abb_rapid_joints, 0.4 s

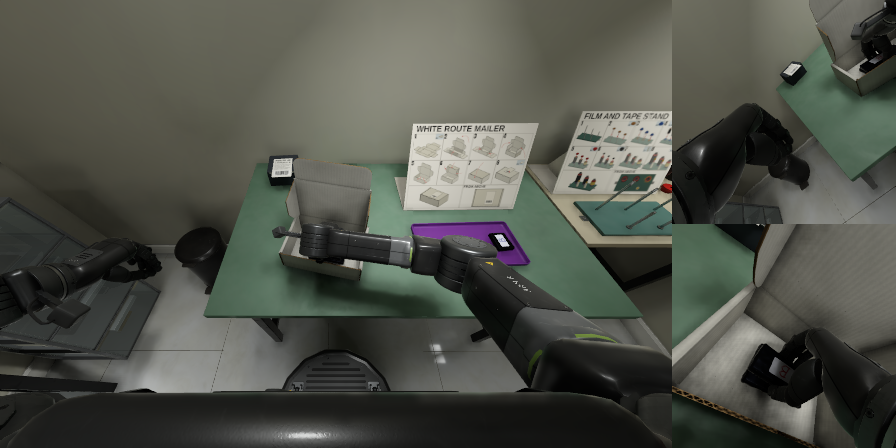R joints 55 8 -86 89 18 -90 93, 454 37 34, 0 0 -100, 97 -23 0, 46, tips 15 13 124, 21 74 126, 4 73 125, -13 72 122, -27 69 109. L joints 43 119 -76 137 29 -11 62, 288 399 202, 20 -4 -98, -96 20 -21, 0, tips 15 -43 124, 21 -53 126, 4 -50 125, -12 -51 122, -27 -53 109. Torso joints 358. Base. Head 0 52. Camera 69 3 643, 62 0 -79, 0 -100 0
T_ROB_R: MoveAbsJ [54.8,8.2,-85.6,88.8,17.7,-90.3,93.4], vmax, fine, tool0;
T_ROB_R: g_MoveTo 45.7;
T_ROB_R: Set_thumb [15.4,12.9,124.5];
T_ROB_R: Set_index [20.7,74.1,125.5];
T_ROB_R: Set_middle [3.6,73.1,125.3];
T_ROB_R: Set_ring [-12.6,72.0,121.7];
T_ROB_R: Set_little [-27.2,68.8,109.2];
T_ROB_L: MoveAbsJ [42.6,119.5,-75.8,137.4,28.8,-10.5,61.6], vmax, fine, tool0;
T_ROB_L: g_MoveTo 0.0;
T_ROB_L: Set_thumb [14.6,-43.4,123.7];
T_ROB_L: Set_index [21.3,-53.3,125.6];
T_ROB_L: Set_middle [4.4,-50.4,125.1];
T_ROB_L: Set_ring [-12.2,-50.7,121.7];
T_ROB_L: Set_little [-27.3,-53.3,109.3];
Set_torso [357.7];
Set_base [0.0,0.0,0.0];
Set_head [-0.1,51.5];

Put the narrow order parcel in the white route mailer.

T_ROB_R: g_MoveTo 51.2;
T_ROB_R: Set_thumb [15.0,9.9,124.5];
T_ROB_R: Set_index [20.6,76.7,125.5];
T_ROB_R: Set_middle [3.6,75.6,125.4];
T_ROB_R: Set_ring [-12.6,76.2,121.9];
T_ROB_R: Set_little [-27.2,71.9,109.1];
T_ROB_L: g_MoveTo 0.2;
T_ROB_L: Set_thumb [14.8,-46.9,122.2];
T_ROB_L: Set_index [21.4,-51.2,124.5];
T_ROB_L: Set_middle [3.6,-49.4,125.1];
T_ROB_L: Set_ring [-12.2,-50.6,121.7];
T_ROB_L: Set_little [-27.3,-54.0,109.3];
Set_head [0.1,51.5];
